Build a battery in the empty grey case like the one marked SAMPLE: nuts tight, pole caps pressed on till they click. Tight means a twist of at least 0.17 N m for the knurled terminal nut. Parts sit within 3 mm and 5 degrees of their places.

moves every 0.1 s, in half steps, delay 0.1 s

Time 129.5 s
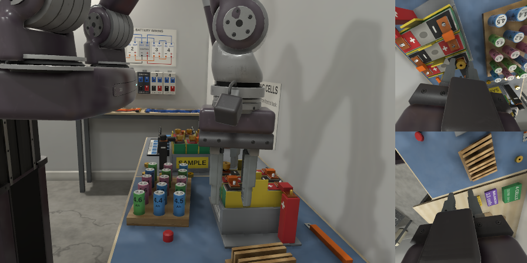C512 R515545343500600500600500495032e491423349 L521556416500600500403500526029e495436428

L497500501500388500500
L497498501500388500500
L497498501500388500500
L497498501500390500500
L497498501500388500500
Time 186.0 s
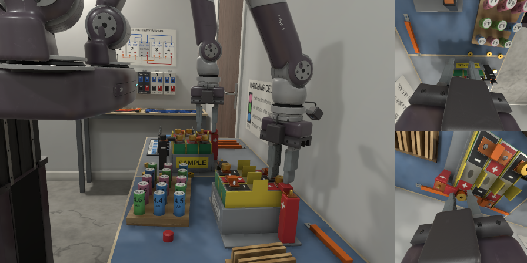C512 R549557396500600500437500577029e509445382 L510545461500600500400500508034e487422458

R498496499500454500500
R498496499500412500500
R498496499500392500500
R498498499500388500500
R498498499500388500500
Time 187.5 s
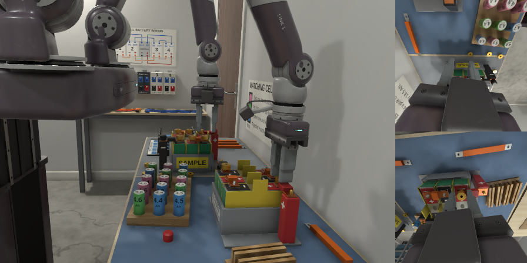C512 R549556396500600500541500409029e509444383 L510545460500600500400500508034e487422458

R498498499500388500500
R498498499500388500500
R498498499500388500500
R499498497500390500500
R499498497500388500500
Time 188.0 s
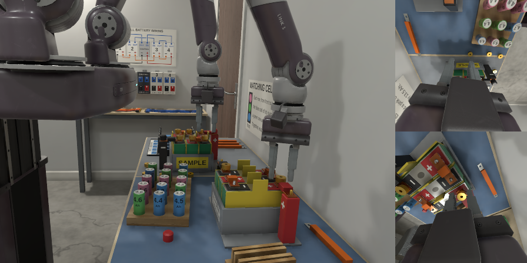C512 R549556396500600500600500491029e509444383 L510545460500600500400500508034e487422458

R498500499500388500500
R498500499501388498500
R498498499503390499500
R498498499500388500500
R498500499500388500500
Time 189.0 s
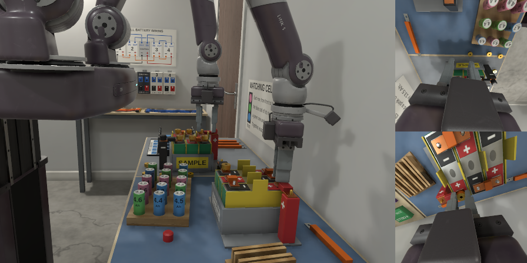C512 R550556396500600500510500599020e509445383 L510545460500600500400500508034e487422458

R498498499500546500500
R498498499500586500500
R498498499500604500500
R498498499500608500500
R498498499500608500500
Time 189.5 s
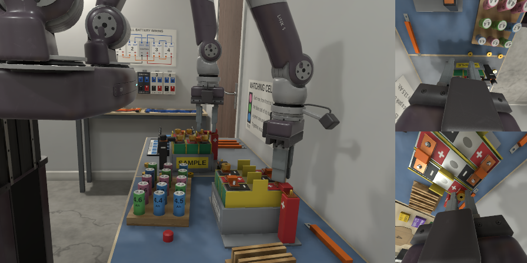C512 R550556396500600500575500567020e509445382 L510545460500600500400500508034e487422458

R498498499500608500500
R498498499500608500500
R496498499500608500500
R496498499500608500500
R496498499500608500500
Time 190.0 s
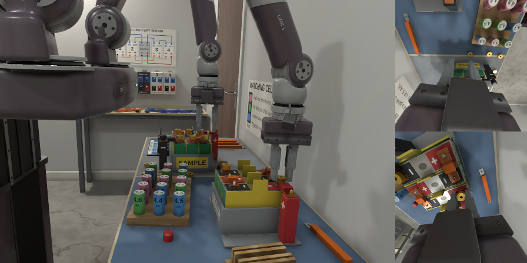C512 R550557396500600500596500471020e509445382 L510545460500600500400500508034e487422458

R496498499500606500500
R496498499500608500500
R496498499500608500500
R496498499500608500500
R496498499499608502500
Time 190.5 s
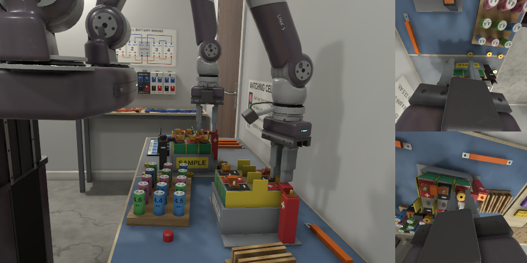C512 R550557396501600500527500404020e509444383 L510545460500600500400500508034e487422458

R496498499499602502500
R496498499500564500500
R496496499500522500500
R496496499500504500500
hold
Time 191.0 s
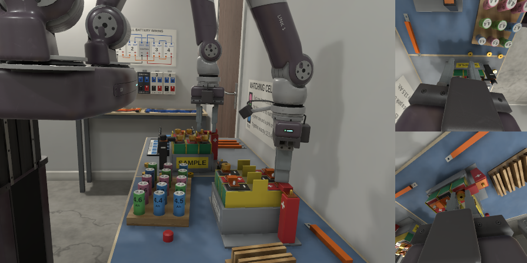C512 R550557396500600500478500402020e509445383 L510545460500600500400500508034e487422458

hold
R496496499500534500500
R496496499500564500500
R496496499500548500500
hold
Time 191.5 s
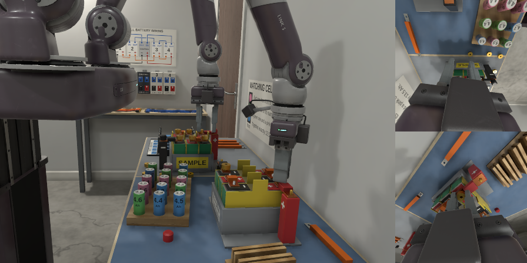C512 R550557396500600500451500413020e509445383 L510545460500600500400500508034e487422458

hold
hold
R497496501500520500500
R497496501500534500510
R496498499500526500500
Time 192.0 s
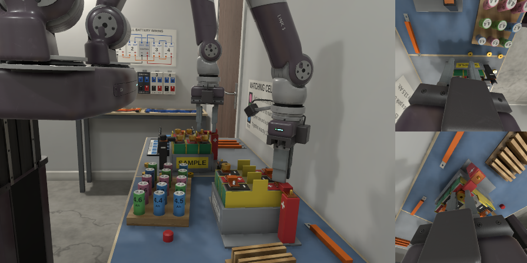C512 R549557396500600500440500420022e509445383 L510545460500600500400500508034e487422458

R498498499
hold
hold
hold
hold
R498488499 L496498511
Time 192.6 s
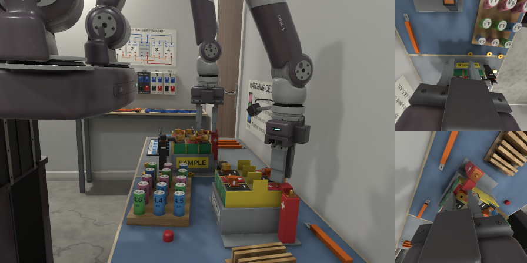C512 R550557396500600500436500423030e509445383 L510545460500600500400500508034e487422458

R498476499 L495498528
R498466499 L492498544500498500500
R498460499 L491498554500494500500
R498466499 L491498556500476500500
R498478499 L492498550502460501500
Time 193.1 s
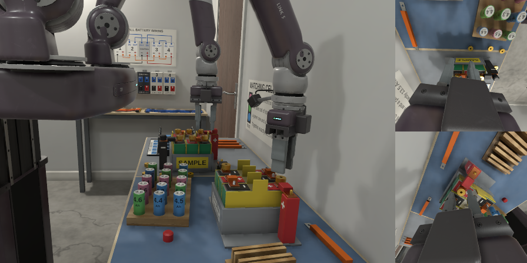C512 R549549396500600500436500423030e506439382 L509545471500600499400500504034e486422467

L494498538502468501500
L497498524503482499500
R499498497 L496498511
hold
L498498499500500500500
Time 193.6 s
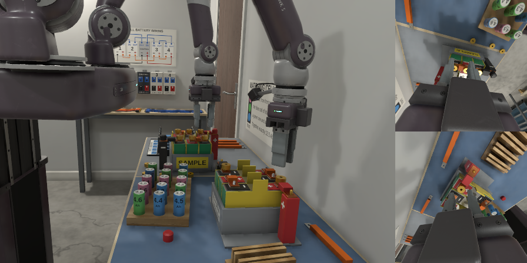C512 R549548396500600500436500423030e506438382 L508545478500600500401500484034e485422470

R498498499
hold
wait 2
L499498497
L499498496
hold
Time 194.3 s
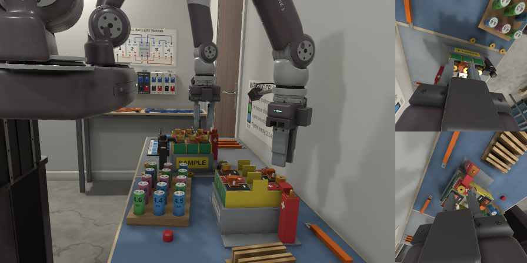C512 R549547397500600500436500423030e506438382 L508545478500600500401500484034e485422470

hold
hold
B498502501
B493509502
B485518504
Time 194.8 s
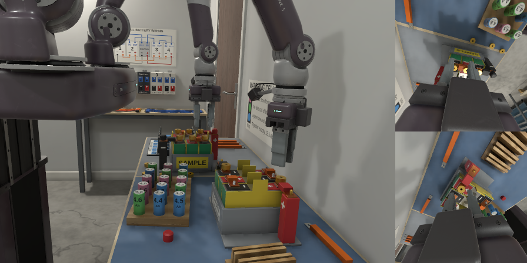C512 R549548398500600500436500423030e505438383 L507545479500600500401500484034e484422472

B478527507
B471535510
B466542512
B461547512
B459549513
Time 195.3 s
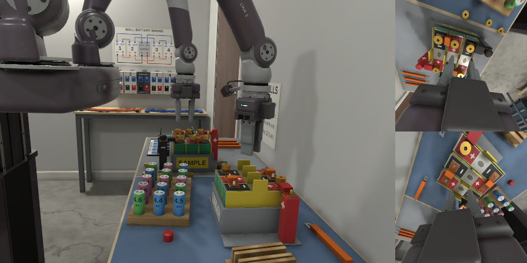C512 R531547421500600500439500421030e488438405 L486545501500600500402500480034e464422492

B459549513
B460548513
L499498497 B462545513
B467540511
B472534509
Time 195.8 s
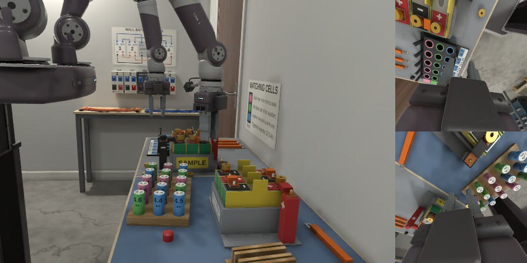C512 R507547451500600499443500418030e466438432 L458545528500600500403500475034e437422518

B479526507
B486517505
B493508502
hold
hold
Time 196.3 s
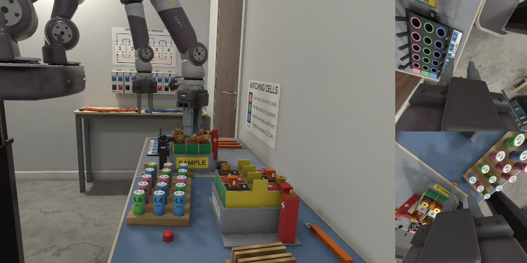C512 R499547459500600500444500417030e458438440 L450545536500600500403500474034e428422525

hold
hold
hold
hold
hold
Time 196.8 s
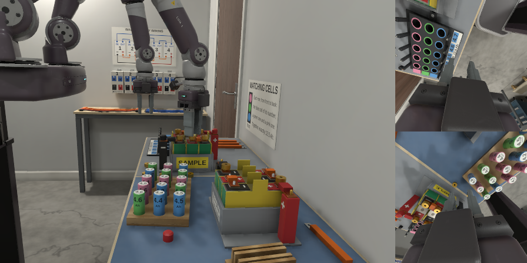C512 R500547459500600500444500417030e458438440 L450545536500600500403500474034e428422526

hold
R486498503500488500500
R468498508500470500500
R455498513500438500500
R445498516500408500500
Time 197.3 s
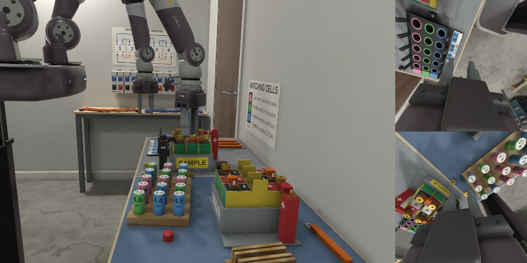C512 R494547461500600500467500406030e456436441 L450545536500600500403500474034e429422526

R443500517500396500500
R443504517499394502500
R447514516499392502500
R453528512501394503500
R464540508502394501500
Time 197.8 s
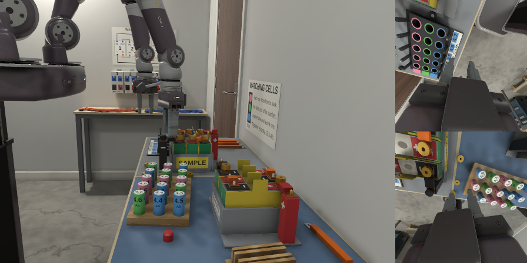C512 R480551466500600500561500421030e450435446 L450545536500600500403500474034e429422526

R472550505500392500500
R483552504500398500500
R490550502500412500500
R494542499500444500500
R496528498500476500500
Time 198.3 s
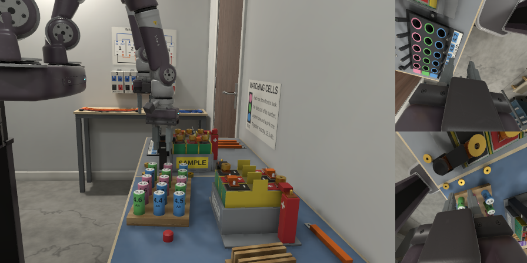C512 R476565467500600499600500492030e452444451 L450545536500600500403500474034e429422526

R497512497
hold
hold
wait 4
R501500498
hold
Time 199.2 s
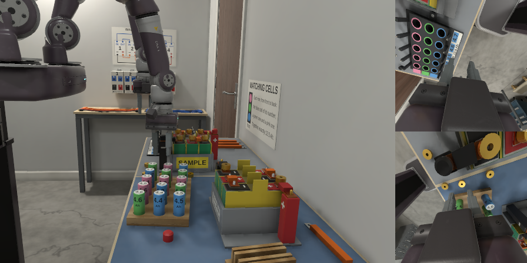C512 R476566467500600499600500495030e453446451 L450545536500600500403500474034e429422526

hold
hold
R498510499
R498524499
R501538498
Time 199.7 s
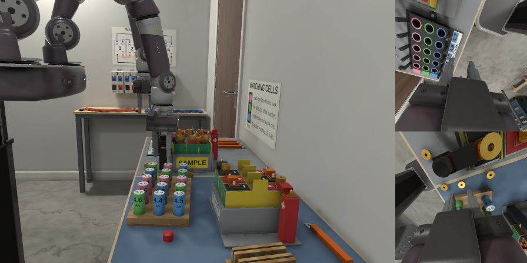C512 R476569467500600499600500495030e454448452 L450545536500600500403500474034e429422526

R501550498503500499500
R501554498
R499550497
R498538499
R498522499
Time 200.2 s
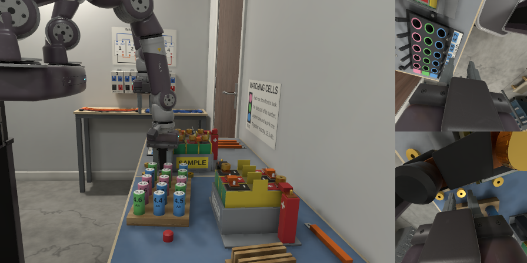C512 R477583467500600500600500495030e457460453 L450545536500600500403500474034e429422526

R498508499
R499502497
hold
R498498499500500500470
R498498499
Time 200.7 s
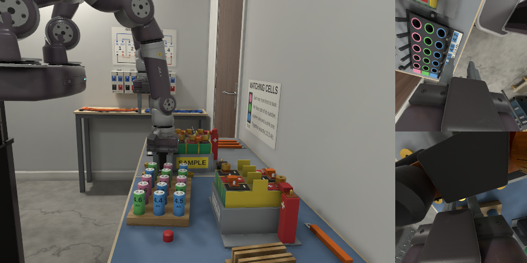C512 R477584467500600500600500495020e457462453 L450545536500600500403500474034e429422526

hold
hold
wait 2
R499480497
R499456497
R498424499
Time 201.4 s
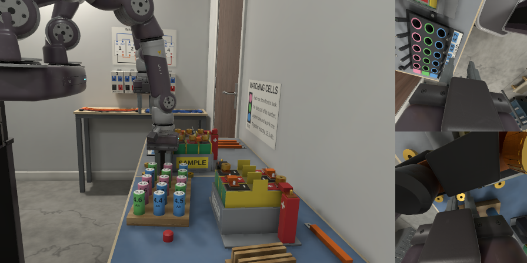C512 R477580467501600500600499495020e456458453 L450545536500600500403500474034e429422526

R499398497500498500500
R503386493499490502500
R509388484499478502500
R527402464499466502500
R543420440499458502500
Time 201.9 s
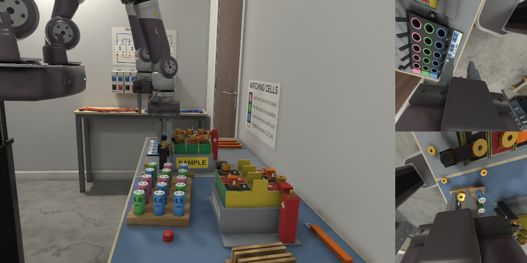C512 R479552463501600501600499510020e450434445 L450545536500600500403500474034e429422526

R559448419500454500500
R570474404498450499500
R573492397498448499500
R573498397498450499500
R572500398499450497500
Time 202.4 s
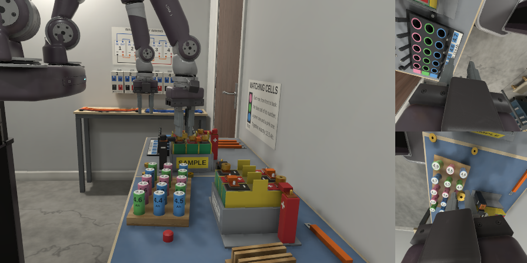C512 R497545439499600501585500553020e458432428 L450545536500600500403500474034e429422526

R575500397499450497500
R576500396499448497500
R573500397499450497500
R566502409499456497500
R554508425498462499500
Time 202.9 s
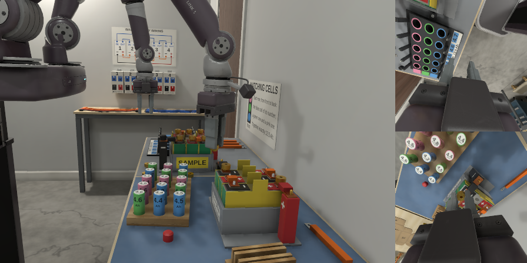C512 R517545412500600501553499585020e467440412 L450545536500600500403500474034e428422526

R536512448498476499500
R519516471499488497500
R507510490
R500502496
hold
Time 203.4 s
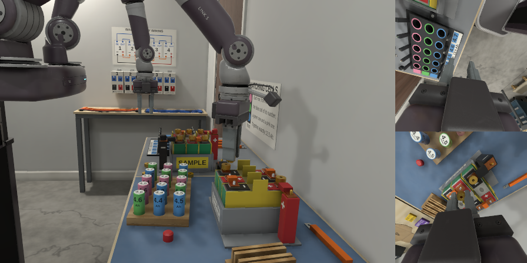C512 R522548405500600501543499590020e470445408 L450545536500600500403500474034e428422526

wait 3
R497498501
hold
R497498501
hold
hold
R498510499
R499522497
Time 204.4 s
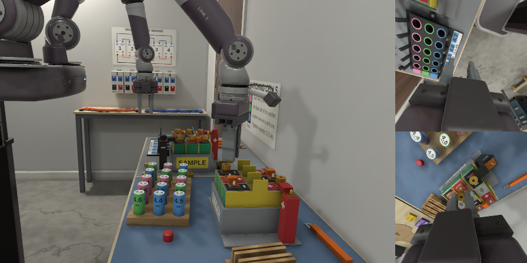C512 R522548405500600501543499590020e470446408 L450545536500600500403500474034e429422526

R499526497
R501524498
R498520499
R498514499
hold
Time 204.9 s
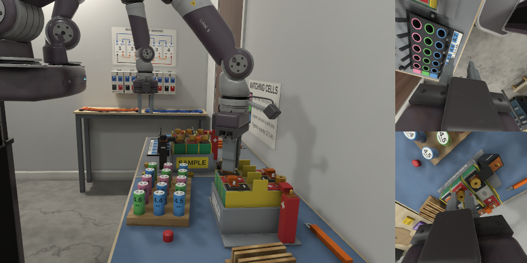C512 R522555404500600500543499590020e472451407 L450545536500600500403500474034e428422526

R497500501
R497500501
hold
hold
R497500501500548500500
R497500501500594500500
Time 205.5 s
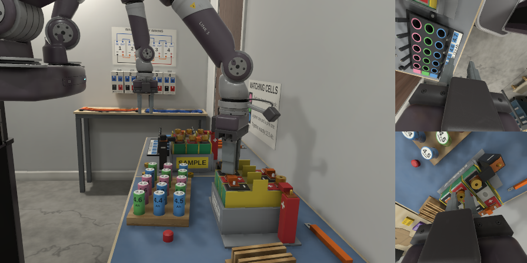C512 R522556404500600500555499584020e472451407 L450545536500600500403500474034e429422526

R497500501500612500500
R497500501500614500500
R497500501500616500500
R497500501500614500500
R497500501500616500500
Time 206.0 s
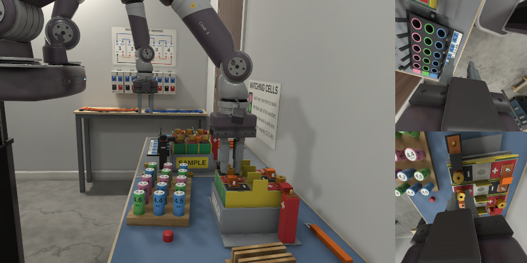C512 R522556404501600500600499494020e472451408 L450545536500600500403500474034e429422526

R497500501502614501500
R497500501502614501500
R497500501500614500500
R497500501500614500500
R497500501502614501500
